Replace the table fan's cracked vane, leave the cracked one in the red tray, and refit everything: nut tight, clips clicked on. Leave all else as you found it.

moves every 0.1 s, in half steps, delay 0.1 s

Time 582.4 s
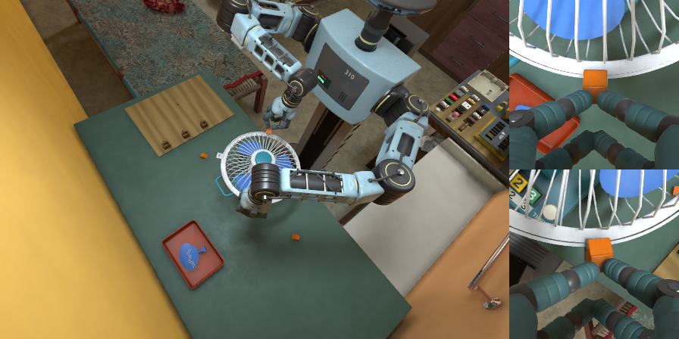C563 R537682387480598506404479520001t518497626i519514632m481504630r481495630e497617439 L518683305496600500598504480002t518510629i519491629m481495628r481505628e597630311

R500518502 L502514502
R500520502 L500520502
hold
hold
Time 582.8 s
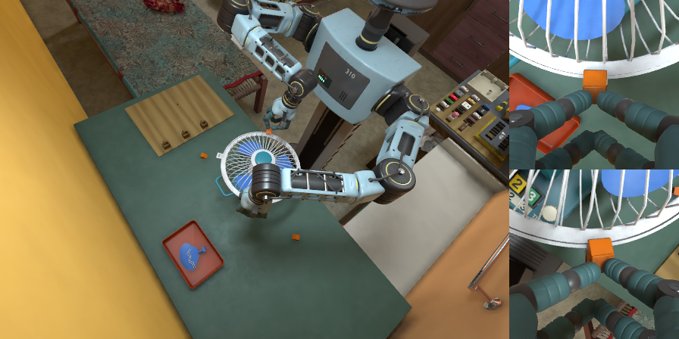C563 R537683387479598505405478521001t518498625i519515632m481504630r481495630e497618439 L518683305495600501598505480002t518510628i519491629m481495628r481505628e596630311

L500520500
hold
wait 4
R496510500 L500512500
R496506500 L500506500e498494500
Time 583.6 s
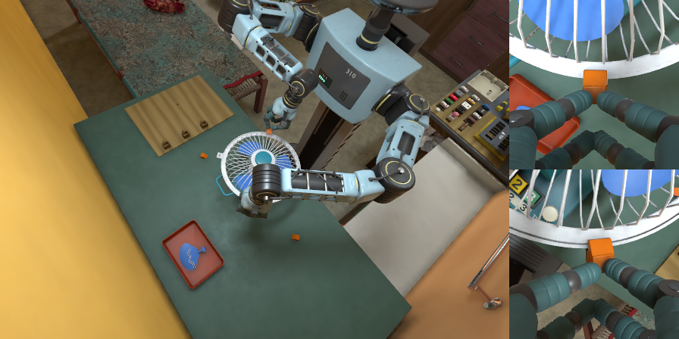C563 R537683388478598504405478521001t518498625i519515632m481504630r481495630e497618439 L518683306495600501598505480002t518510628i519491629m481495628r481505628e596631311

R496500500 L498500500e500488502
R498498500 L500496500e498494500
R500498502 Le498498500
hold
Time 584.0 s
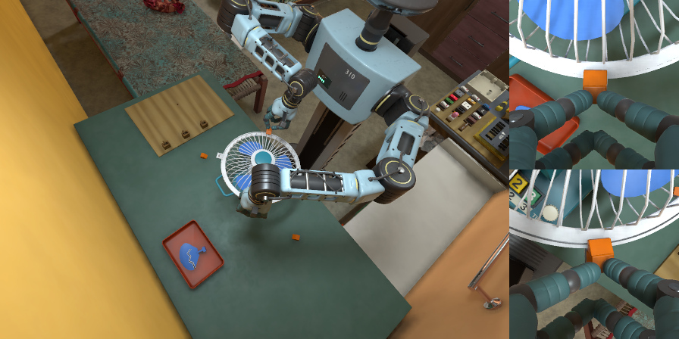C563 R537683387479598505404479520001t518497625i519515632m481504630r481495630e497618439 L518683305496600501598504480002t518510629i519491629m481495628r481505628e596630311

R500500502
hold
hold
R500498502
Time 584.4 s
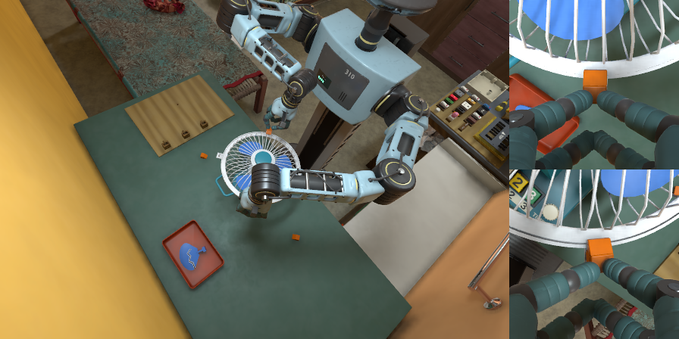C563 R537683387480598506404479520001t518497626i519514632m481504630r481495630e497618439 L518683305496600500598504480002t518510629i519491629m481495628r481505628e597630311

hold
hold
R500498502
hold
hold
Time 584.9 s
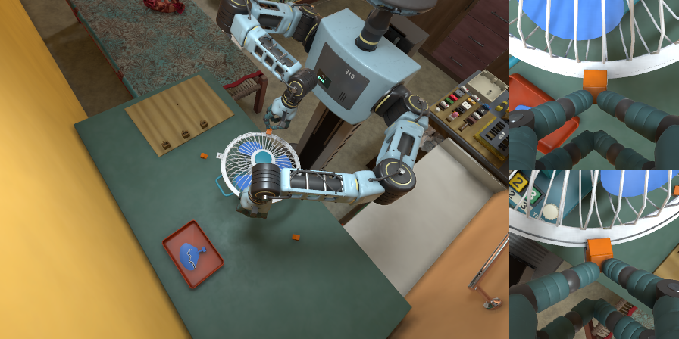C563 R537682387480598506404479520001t518497626i519514632m481504630r481495630e497618439 L518683305496600500598504480002t518510629i519491629m481495628r481505628e597629311

hold
R502494502
R502490502
R502490502
hold
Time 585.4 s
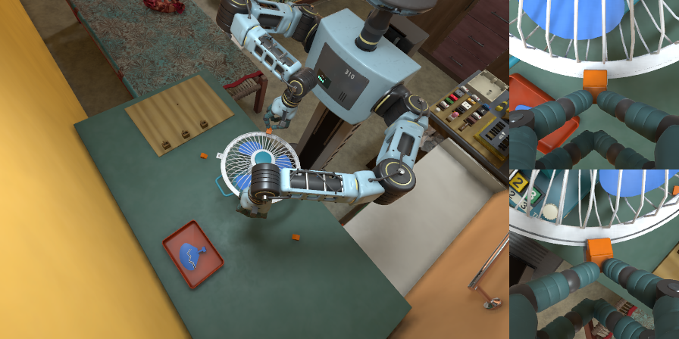C563 R537682387480598506404479520001t518497626i519514632m481504630r481495630e497617439 L518683305496600500598504480002t518510629i519491629m481495628r481505628e597629311

R500504502
R500512502 L500498502
R500518502 L500504502
R502518502 L500510502
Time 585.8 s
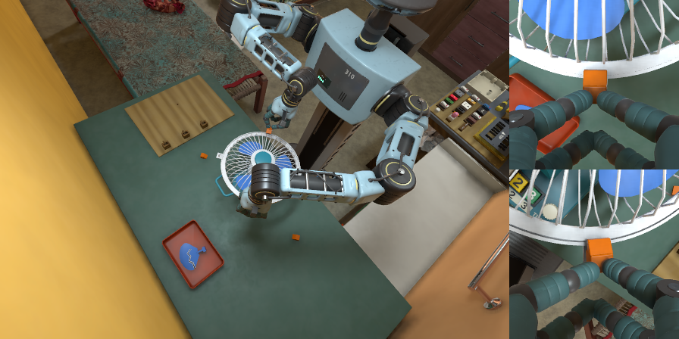C563 R537682387480598506404479520001t518497626i519514632m481504630r481495630e497617440 L518683305496600500598504480002t518510629i519491629m481495628r481505628e597629311

R500518502 L500514502
R500520502 L500520502
hold
hold
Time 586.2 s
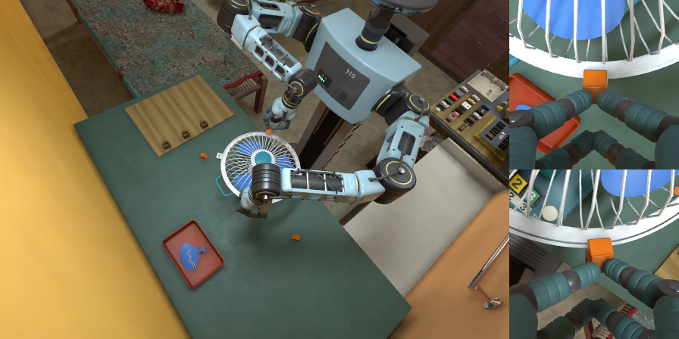C563 R537683387479598505405478521001t518497625i519515632m481504630r481495630e497618439 L518683305495600500598505480002t518510629i519491629m481495628r481505628e596630311

L500520500
hold
hold
hold
R496512500 L500512500
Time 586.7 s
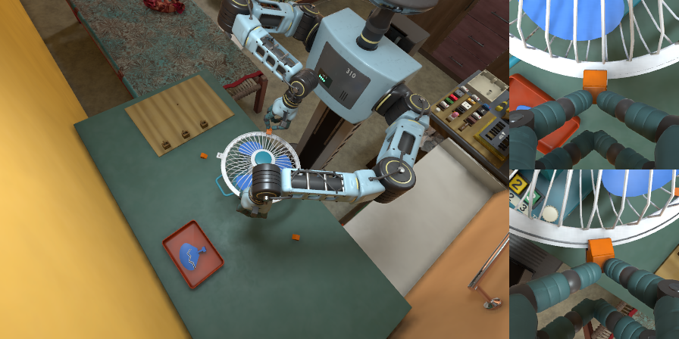C563 R537683387478598504405478521001t518498625i519515632m481504630r481495630e497618439 L518683305495600501598505480002t518510628i519491629m481495628r481505628e596630311

R496506500 L500506500
R498502500 L500502500
R498498500 L500498500
hold
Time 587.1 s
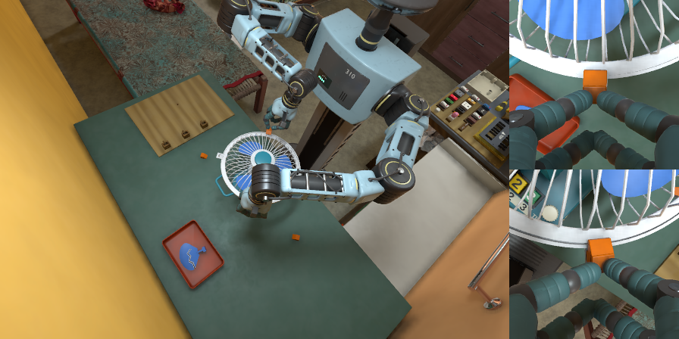C563 R537683387479598505405479520001t518497625i519515632m481504630r481495630e497618439 L518683305496600501598504480002t518510629i519491629m481495628r481505628e596630311

hold
hold
R500500502
R500498502
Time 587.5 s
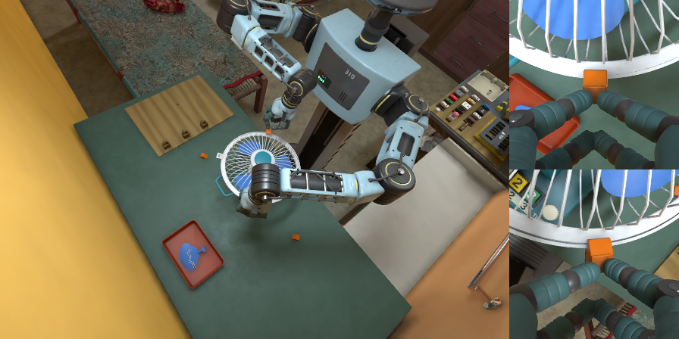C563 R537683387480598506404479520001t518497626i519515632m481504630r481495630e497618439 L518683305496600501598504480002t518510629i519491629m481495628r481505628e596630311

hold
hold
Rt500518489i500458467m500464469r500536469
Rt500506497i500473484m500481486r500520486
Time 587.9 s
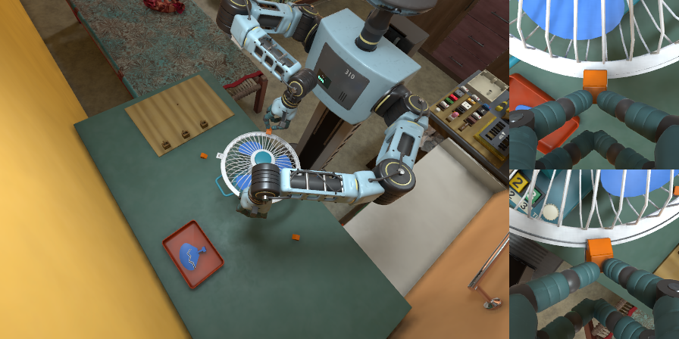C563 R537683387480598506404479520001t518497626i519514632m481504630r481495630e497618439 L518683305496600500598504480002t518510629i519491629m481495628r481505628e597630311

Rt500491504i500495497m500505499r500496499
Rt500485504i500504499m500514501r500487501
R502500502t500485504i500507501m500513502r500487502
Rt500488503i500509501
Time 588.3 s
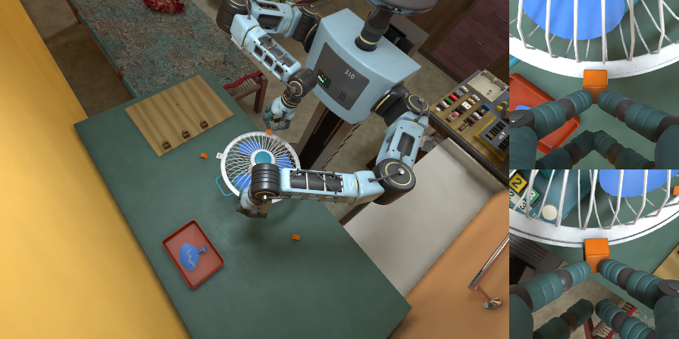C563 R537682387480598506404479520011t518487630i519513630m481511630r481489630e497618439 L518683305496600500598504480002t518510629i519491629m481495628r481505628e597630311

Rt500497501i500504501
Ri500501500
R500496502500500498500t500502500
R500488502497500494500
R498482502497500488500
